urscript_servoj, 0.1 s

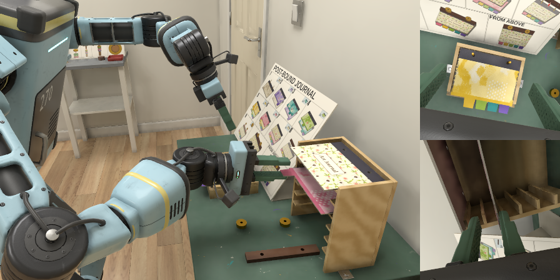R joints 58 47 -59 106 -28 -51 -2, 627 -260 161, 99 -1 -13, -13 1 -99, 25. L joints 109 7 -90 87 64 -86 -99, 548 -35 199, 41 0 -91, 0 -100 0, 110. Torso joints 451. Base. Camera 390 -822 543, 12 88 -46, 99 -16 -3
servoj([1.0049, 0.8226, -1.0364, 1.8564, -0.4914, -0.8863, -0.0380]) # right
rq_move(196) # right
servoj([1.8982, 0.1232, -1.5724, 1.5259, 1.1160, -1.4943, -1.7251]) # left
rq_move(0) # left
set_torso([0.451])
set_base([0.000, 0.000, 0.0000])

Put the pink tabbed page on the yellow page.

rq_move(255) # right
set_base([0.000, 0.000, -0.0001])
